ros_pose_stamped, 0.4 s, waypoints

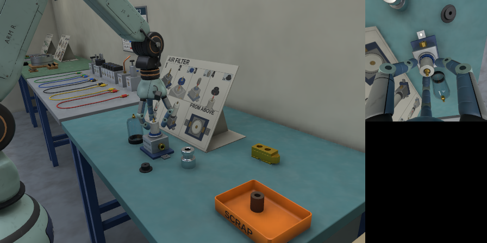R 418 97 103, 0 1 -100, -70 71 1, 42, tips 0 -29 147, 25 15 146, -25 15 146. Base. Camera 19 -712 439, 50 79 -35, 83 -55 -6
pose: {position: {x: 0.4181, y: 0.0972, z: 0.1035}, orientation: {x: 0.378, y: -0.926, z: -0.003, w: 0.001}}
gripper: {position: 0.0420}
thumb: {thumb_x: 0.0000, thumb_y: -0.0288, thumb_z: 0.1466}
index: {index_x: 0.0254, index_y: 0.0148, index_z: 0.1463}
middle: {middle_x: -0.0249, middle_y: 0.0146, middle_z: 0.1461}
base: {forward: 0.0000, left: 0.0000, turn_left: 0.000}

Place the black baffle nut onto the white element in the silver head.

pose: {position: {x: 0.4081, y: 0.0873, z: 0.1487}, orientation: {x: 0.409, y: -0.912, z: -0.003, w: 0.001}}
thumb: {thumb_x: 0.0000, thumb_y: -0.0289, thumb_z: 0.1469}
index: {index_x: 0.0245, index_y: 0.0148, index_z: 0.1466}
middle: {middle_x: -0.0247, middle_y: 0.0146, middle_z: 0.1462}
